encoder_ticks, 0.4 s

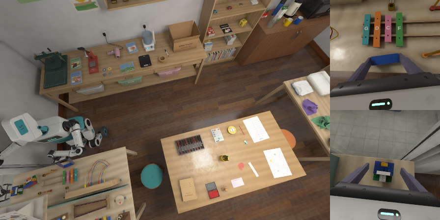R joints 106 55 -105 72 -110 101 107, 520 -556 102, -4 -50 -86, -100 9 0, 118. L joints 86 12 -92 118 -122 100 109, 418 7 19, 48 5 -88, 10 -100 0, 101. Torso joints 207. Base. Camera 715 1126 1698, -35 8 -93, 29 96 -2
3250,2678,850,2862,800,3192,3270,118,3026,2189,1004,3390,663,3183,3289,101,207,0,0,2048

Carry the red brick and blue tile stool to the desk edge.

3238,2680,849,2865,798,3180,3278,118,3026,2188,1004,3390,663,3183,3289,85,207,0,0,2048
